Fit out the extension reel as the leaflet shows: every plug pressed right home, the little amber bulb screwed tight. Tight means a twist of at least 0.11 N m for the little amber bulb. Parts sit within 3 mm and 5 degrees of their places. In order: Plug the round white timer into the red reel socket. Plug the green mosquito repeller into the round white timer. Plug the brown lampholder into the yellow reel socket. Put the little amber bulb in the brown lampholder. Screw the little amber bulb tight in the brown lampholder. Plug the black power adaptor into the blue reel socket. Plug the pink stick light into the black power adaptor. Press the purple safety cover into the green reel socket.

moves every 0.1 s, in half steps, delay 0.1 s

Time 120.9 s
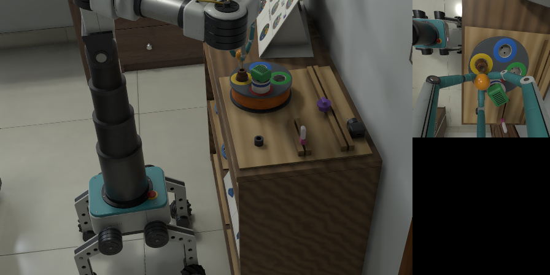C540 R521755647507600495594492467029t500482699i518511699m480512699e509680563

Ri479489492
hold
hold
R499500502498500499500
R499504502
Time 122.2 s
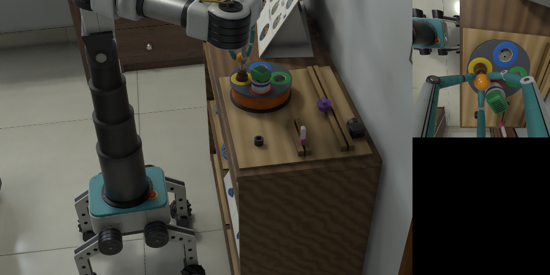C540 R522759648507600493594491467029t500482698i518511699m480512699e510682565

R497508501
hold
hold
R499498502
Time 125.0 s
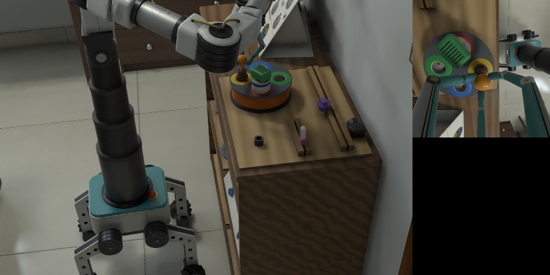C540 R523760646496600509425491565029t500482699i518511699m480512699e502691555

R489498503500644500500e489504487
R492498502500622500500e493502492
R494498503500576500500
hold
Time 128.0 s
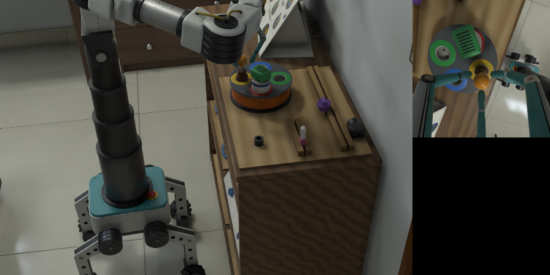C540 R523760647500600500402500482045t500471700i525515699m475515700e507688560

R496498503500356500500
R496498503500356500500e500484496
R498498503500356500500
R499498502500356500500
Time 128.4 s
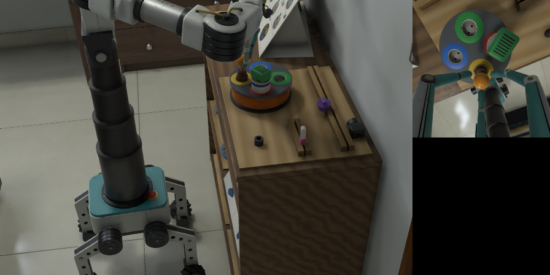C540 R522760647500600500441500419045t500471700i525515699m475515700e507685560

R499496502500356500500
R497498501500356500500
R497498501500356500500
R496498503500354500500e498488495
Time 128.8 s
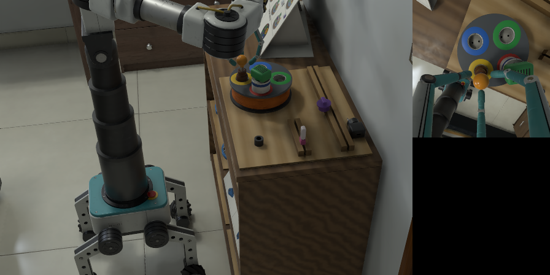C540 R523760647500600500523500403045t500471700i525515699m475515700e507684560

R496498503500354500500
R496498503500356500500
R497498501500356500500
R499498502500356500500
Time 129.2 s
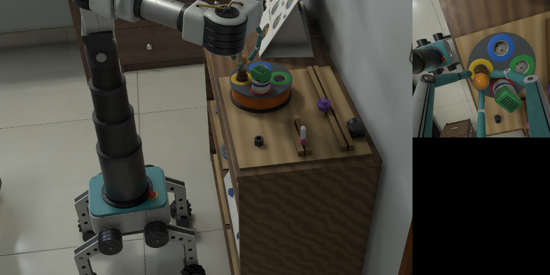C540 R522760647500600500589500455045t500471700i525515699m475515700e508682560

R499498502500356500500
R497498501500356500500e498486495
R496498503500356500500
R497496501500356500500
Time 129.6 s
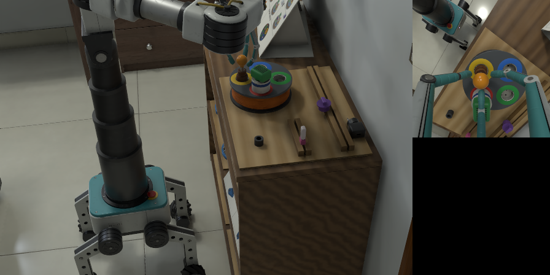C540 R523760647500600500592500539045t500471700i525515699m475515700e508680560

R497496501500366500500t500503500i498498500m503498500
R499498502498408499500t500505500i497497500m504497500
Rt500505500i496498500m504497500
Rt500505500i496498500m504497500
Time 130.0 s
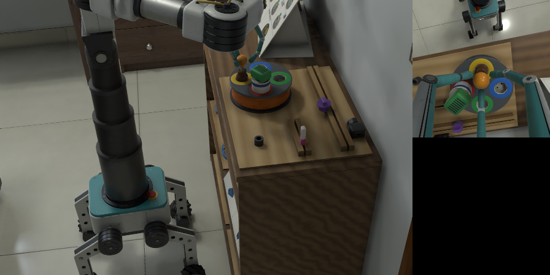C540 R523760647500600500553500585037t500476700i522512699m479512700e508680560

R496498503500496500500t500505500i496498500m504497500
Rt500501500i497498500m505498500
Rt500504499i496497499m505497499
Rt500510496i489493496m513493495
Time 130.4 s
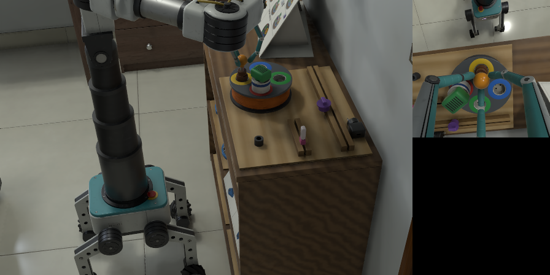C540 R523760647500600500552500586031t500478699i519511699m481511700e508680560

Rt500516495i483490494m518490493
Rt500512496i486492495m515492494
Rt500511497
Rm514491495
Ri486491495m515491495
hold
Rt500512497i485491495m516491494
Rm516490494
Ri484490495m517490494
Rt500513496i484490494
R499496502500508500500i483490494m518490493
R499496502500536500500t500514496m518489493
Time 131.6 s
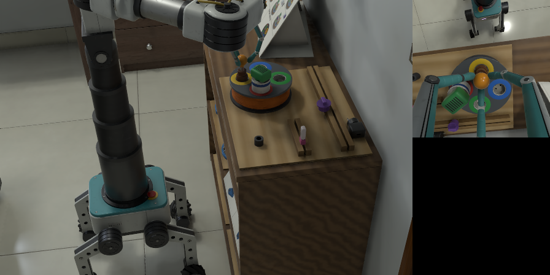C540 R523760647500600500553500585030t500479699i519511699m482511699e508680560

R499496502500566500500i482489494
R497496501500586500500i481489493m518488493
R497496501500592500500t500515496m519488493
R497496501500594500500e496502495
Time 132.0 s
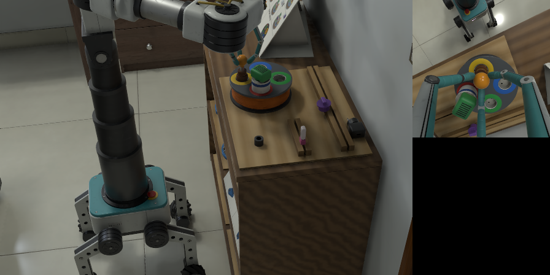C540 R523760647500600500588500548030t500479699i519511699m482511699e508681560

R499496502500596500500t500515495i480489492m519487492
R498496503500596500500t500516495i479489492m520487492
R498498503501596498500
R499496502501594498500
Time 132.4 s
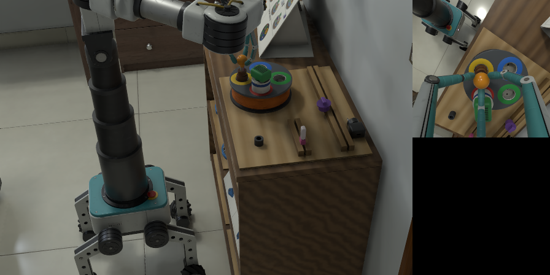C540 R523760647500600500600500500030t500479699i519511699m482510699e508682560

R497496501500594500500
R497496501500596500500e497502496
R499496502500596500500
R499496502500596500500
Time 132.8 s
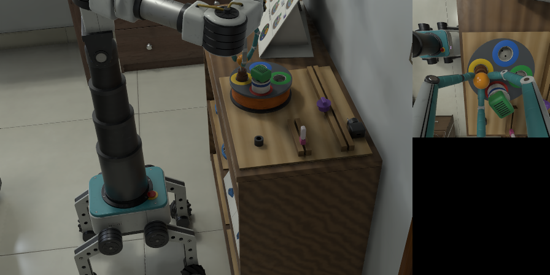C540 R523760647500600500584500446030t500479699i519511699m482510699e508683560

R497496501500596500500
R497496501500596500500
R497496501498596499500
R497496501498594499500
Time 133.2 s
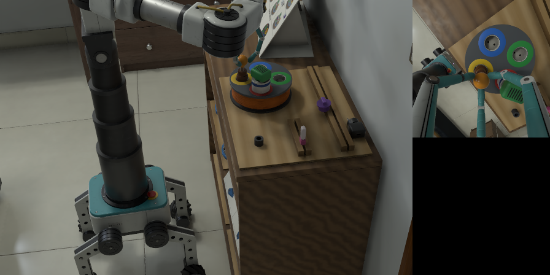C540 R523760647500600500541500409030t500479699i519511699m482510699e507684560

R497496501500594500500
R497496501501596498500e496500495
R497496501501596498500
R496496503500596500500
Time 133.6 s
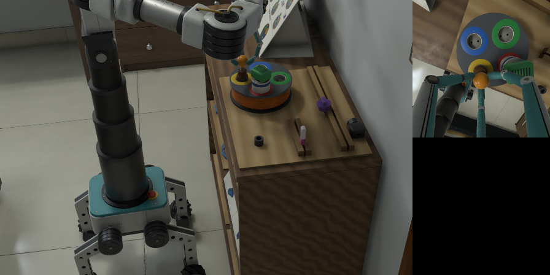C540 R523761647500600500485500401030t500479699i519511699m482510699e507685560

R498496503500596500500
R499496502500596500500
R497496501498594499500
R497496501498594499500
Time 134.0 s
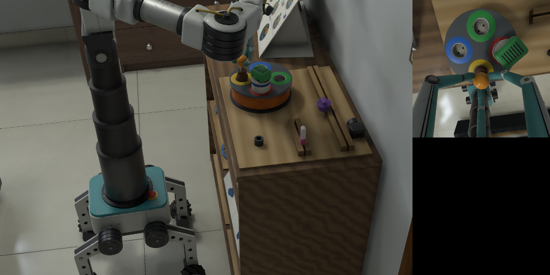C540 R523761647500600500434500425030t500479699i519511699m482510699e507686560

R496496503500596500500
R496496503500596500500
R496496503500596500500e497502496
R496496503500596500500
